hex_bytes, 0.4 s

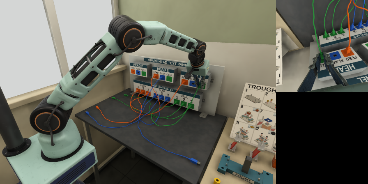R 347 337 817, 35 82 45, -78 -1 62, 13. Base. Camera 570, -1 41 91, 100 3 0

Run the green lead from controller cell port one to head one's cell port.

73F7FD88E7FF7E67F7FFF7FC8007FF
